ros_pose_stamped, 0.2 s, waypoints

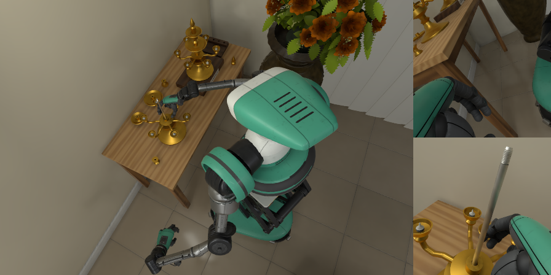R 557 132 907, -6 46 -89, 90 41 15, 51, tips 8 21 123, 22 88 125, 3 87 126, -10 40 66, -21 39 59. L 120 505 663, 2 -21 -98, -63 75 -18, 24, tips 14 -27 124, 24 -66 125, 7 -66 125, -10 -40 66, -22 -40 60. Base. Camera -162 383 2022, 38 -24 -89, -68 -73 -9
right_pose: {position: {x: 0.5574, y: 0.1322, z: 0.9070}, orientation: {x: -0.510, y: -0.827, z: -0.184, w: 0.150}}
right_gripper: {position: 0.0512}
right_thumb: {thumb_x: 0.0078, thumb_y: 0.0213, thumb_z: 0.1235}
right_index: {index_x: 0.0215, index_y: 0.0883, index_z: 0.1253}
right_middle: {middle_x: 0.0034, middle_y: 0.0867, middle_z: 0.1257}
right_ring: {ring_x: -0.0100, ring_y: 0.0402, ring_z: 0.0657}
right_little: {little_x: -0.0208, little_y: 0.0392, little_z: 0.0595}
left_pose: {position: {x: 0.1203, y: 0.5047, z: 0.6635}, orientation: {x: 0.334, y: -0.936, z: 0.105, w: 0.026}}
left_gripper: {position: 0.0237}
left_thumb: {thumb_x: 0.0144, thumb_y: -0.0273, thumb_z: 0.1242}
left_index: {index_x: 0.0237, index_y: -0.0658, index_z: 0.1254}
left_middle: {middle_x: 0.0065, middle_y: -0.0662, middle_z: 0.1251}
left_ring: {ring_x: -0.0097, ring_y: -0.0398, ring_z: 0.0658}
left_little: {little_x: -0.0218, little_y: -0.0396, little_z: 0.0595}
base: {forward: 0.0000, left: 0.0000, turn_left: 0.000}

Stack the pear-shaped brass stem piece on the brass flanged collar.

right_pose: {position: {x: 0.5586, y: 0.1230, z: 0.9246}, orientation: {x: -0.513, y: -0.825, z: -0.185, w: 0.149}}
right_gripper: {position: 0.0514}
right_thumb: {thumb_x: 0.0064, thumb_y: 0.0212, thumb_z: 0.1235}
right_index: {index_x: 0.0215, index_y: 0.0879, index_z: 0.1258}
right_middle: {middle_x: 0.0035, middle_y: 0.0868, middle_z: 0.1257}
right_ring: {ring_x: -0.0101, ring_y: 0.0402, ring_z: 0.0654}
right_little: {little_x: -0.0205, little_y: 0.0392, little_z: 0.0595}
left_pose: {position: {x: 0.1551, y: 0.5012, z: 0.7082}, orientation: {x: 0.425, y: -0.899, z: 0.097, w: 0.043}}
left_gripper: {position: 0.0241}
left_thumb: {thumb_x: 0.0145, thumb_y: -0.0272, thumb_z: 0.1242}
left_index: {index_x: 0.0241, index_y: -0.0667, index_z: 0.1252}
left_little: {little_x: -0.0217, little_y: -0.0396, little_z: 0.0596}
base: {forward: 0.0000, left: -0.0001, turn_left: 0.000}
